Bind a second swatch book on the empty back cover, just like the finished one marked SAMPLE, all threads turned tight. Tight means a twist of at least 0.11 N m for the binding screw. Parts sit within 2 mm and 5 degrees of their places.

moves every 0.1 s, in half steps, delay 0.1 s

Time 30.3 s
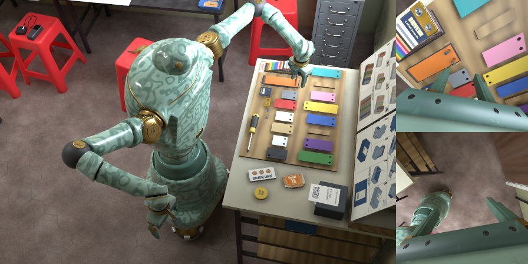C554 R433871416500600501448500414110e370794444 L578905599500600500569500428056e533833652

L517502473499416498500
L517504473499414498500
L517504473500414500500
L516502471500416500500
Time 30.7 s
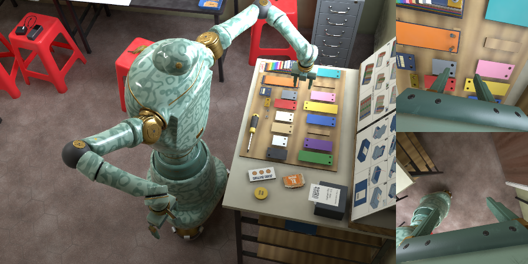C554 R433871416500600501448500414110e370794444 L582906593500600500599500484056e538832647

L516502471499414498500e521484471
L517502473499414498500
L518502470500416500500
L519504467500416500500
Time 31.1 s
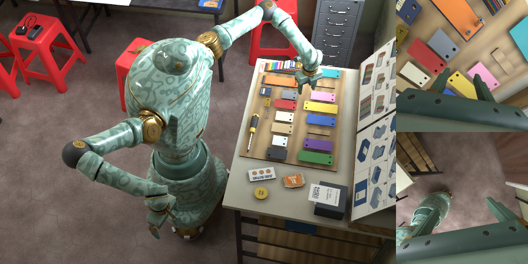C554 R433871416500600501448501414110e370794444 L586907587500600500588500547056e543829640

L522504465500416500500
L521506464500418500500
L522514461499428498500e522506456
L523524463499442498500e520514457
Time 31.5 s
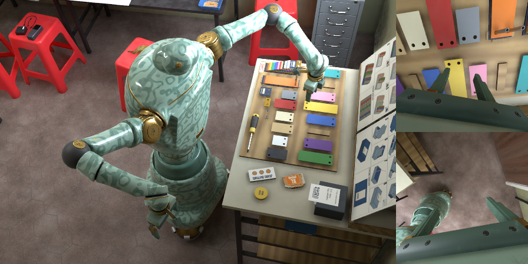C554 R433871416500600501448500414110e370794444 L591908579500600500544500590056e548829630

L515528476499468498500
L504526491499488498500
L500516500
L499510503
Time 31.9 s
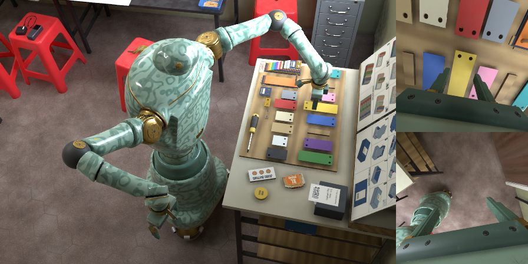C554 R433871416500600501448501414110e370794444 L593914575500600500524500597056e550831626

hold
L500500500
hold
hold
hold
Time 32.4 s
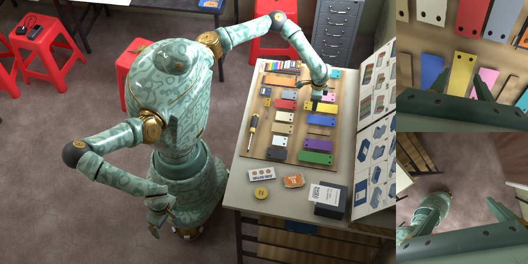C554 R433871416500600501448501414110e370794444 L593915575501600500524500597056e550832626

L500508500
L499514498
L499516498
L500514500
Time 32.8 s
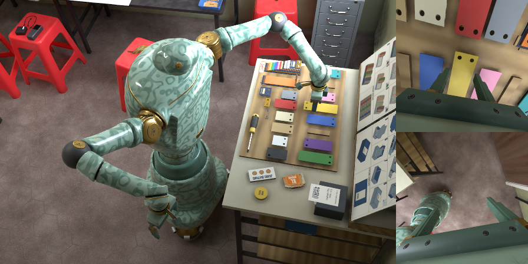C554 R433871416500600501448501414110e370794444 L593918574501600500524500597056e551833625

L501512502
L500508500
hold
L498500501
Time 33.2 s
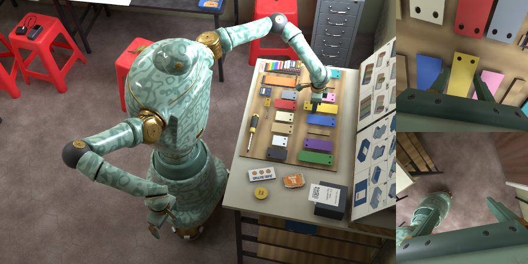C554 R433871416500600501448501414110e370794444 L594920574501600500524500597056e551834625

L498498501500500500486
hold
hold
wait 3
L499484503
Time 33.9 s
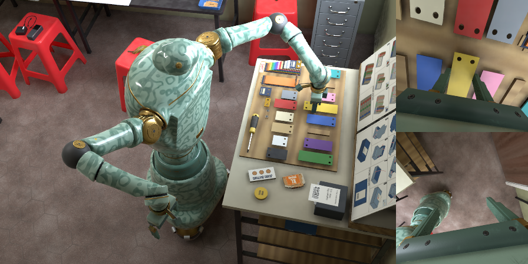C554 R433871416500600501448501414110e370794444 L593919575501600500524500597051e551834625

L495466507500504500500
L485454524500524500500
L477452537500548500500
L475464543501568502500
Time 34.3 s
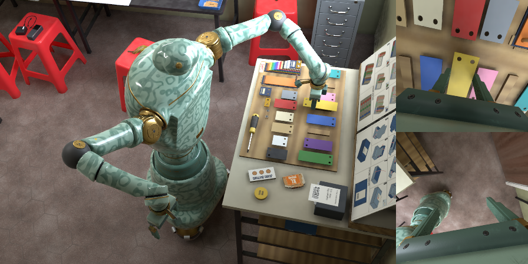C554 R433871416500600501448501414110e370794444 L591912578501600499536500593051e547831632

L474482541501580502500
L477492537501586502500e478504539
L479494536500588500500e477502537
L479494534500586500500
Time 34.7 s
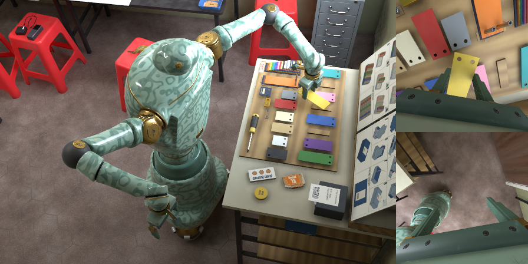C554 R433871416500600501448501414110e370794444 L586908586501600499583500556051e542832642

L480494531500588500500
L482494530501588502500
L482494530501586502500
L482494530500586500500
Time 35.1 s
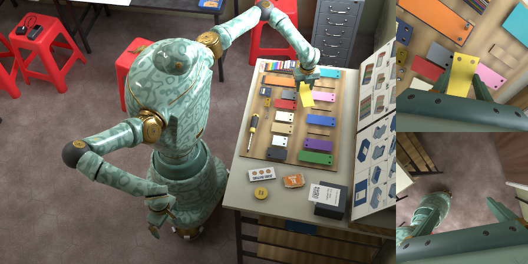C554 R433871416500600501448501414110e370794444 L583907592500600500600500500051e538833647

L482494530500588500500
L481494528500588500500
L482494530500586500500
L480492531500586500500
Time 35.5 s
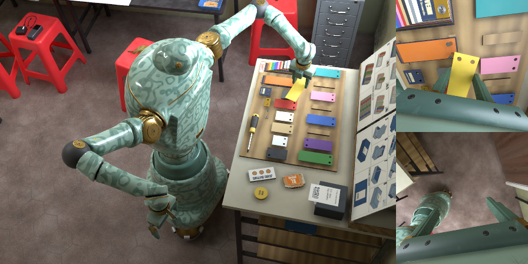C554 R433871416500600501448501414110e370794444 L578906599500600500574500432051e531835654

L479492534500588500500
L479494536500588500500
L477494537500586500500
L474496541500580500500
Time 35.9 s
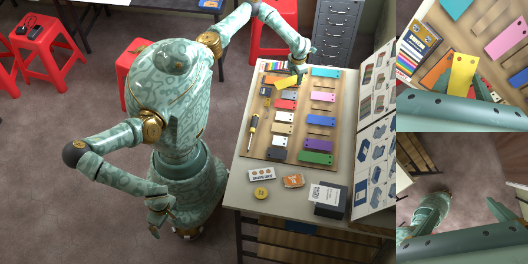C554 R433871416500600501448501414110e370794444 L574904607501600500517500401051e524836660

L473502544501570502500
L480512531501544502500
L491518516
L497516504
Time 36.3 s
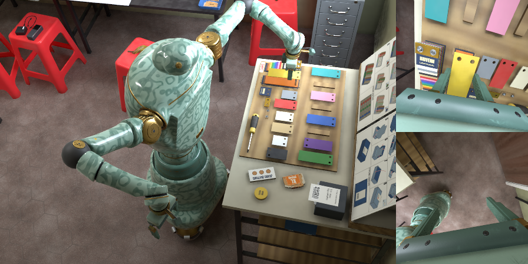C554 R433871416500600501448501414110e370794444 L569906614500600500475500403051e518837664

L498508501
hold
L500500500
L500500500
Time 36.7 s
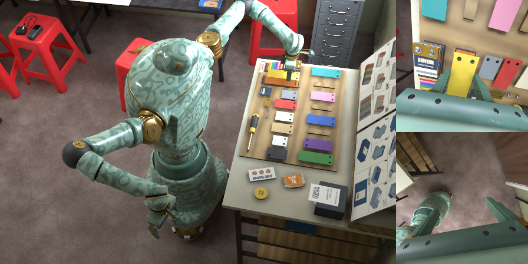C554 R433871416500600501448501414110e370794444 L569908615500600500475500403051e519837664

hold
hold
L498502501
L497504499
L497504499
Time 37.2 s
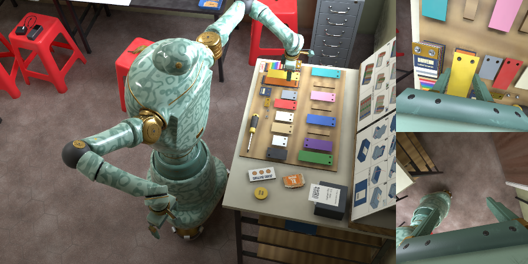C554 R433871416500600501448501414110e370794444 L569908615500600500475500403051e519837664

L498504501
hold
L500502500
L500502500
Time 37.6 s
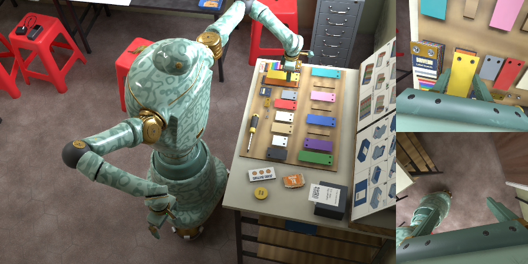C554 R433871416500600501448501414110e370794444 L568909615500600500475500403051e519837664

hold
hold
L498508501
L498520501
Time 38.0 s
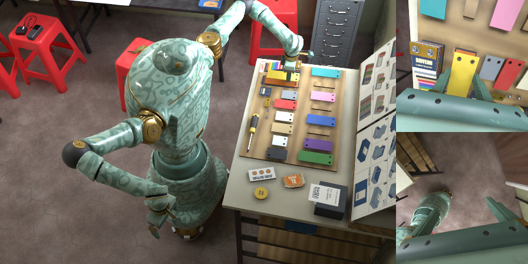C554 R433871416500600501448501414110e370794444 L568909615500600500475500403051e519837664

L500530500
L500532500
L500528500
L498522501
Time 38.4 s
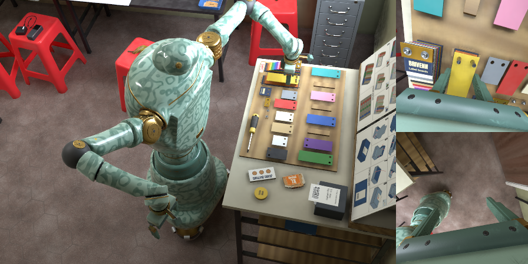C554 R433871416500600501448501414110e370794444 L568916615500600500475500403051e521837663

L498512501
L500506500499500498511
hold
hold
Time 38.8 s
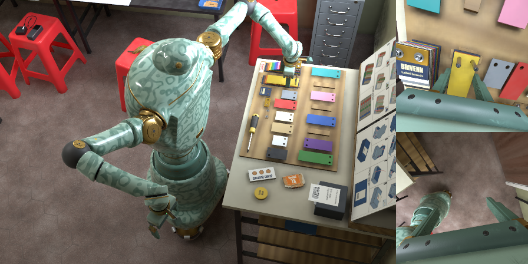C554 R433871416500600501448501414110e370794444 L568919615501600500475500403062e521837663

hold
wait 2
L500482500
L501462497500500500494
L502438483
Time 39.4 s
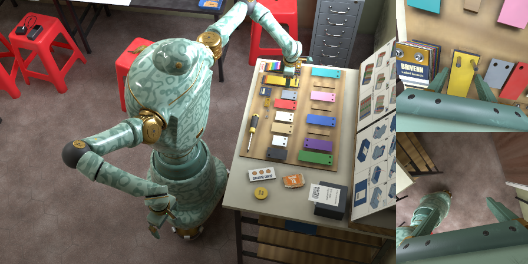C554 R433871416500600501448501414110e370794444 L569916615501600500475500403061e520837663

L504426466
L510448434
L515482406
L518500393
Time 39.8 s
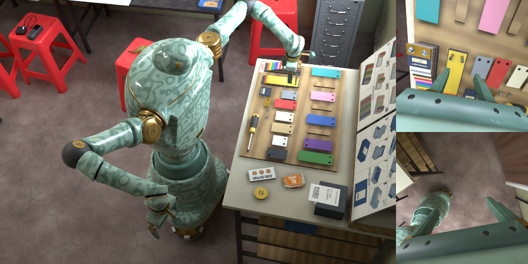C554 R433871416500600501448500414110e370794444 L570905607501600500475500403056e523836661

L517506391e575494424
L517506391
L517506391
L515508392
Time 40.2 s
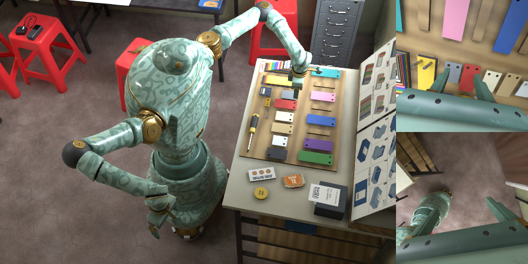C554 R433871416500600501448500414110e370794444 L574905583500600500475500403056e540835645

L518506393
L519506392
L519508390
L516508390e528502395
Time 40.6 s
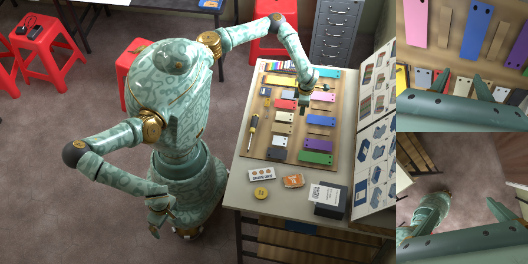C554 R433871416500600501448500414110e370794444 L578907556500600500475500403056e552837619

L518506393e520502394
L519506392e511508392
L518506393e502512393
L517506391
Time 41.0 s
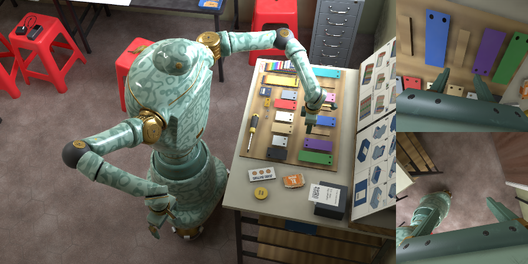C554 R433871416500600501448500414110e370794444 L582909533500600500475500403056e555838595

L518508393
L517506400
L516508415
L509516445
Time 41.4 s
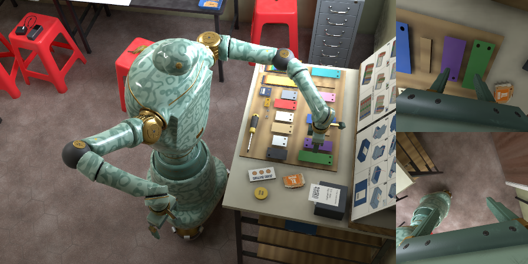C554 R433871416500600501448500414110e370794444 L586911510499600500475500403056e549843569

L506520477
L504518495
L503512501
hold
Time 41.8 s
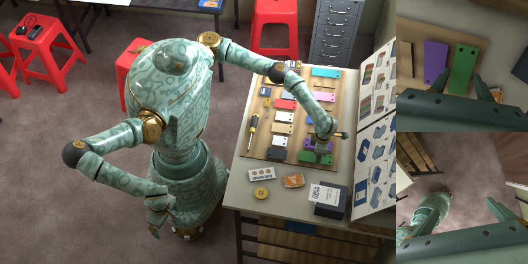C554 R433871416500600501448500414110e370794444 L587914505500600500475500403056e547846564

hold
hold
hold
hold
L500508500
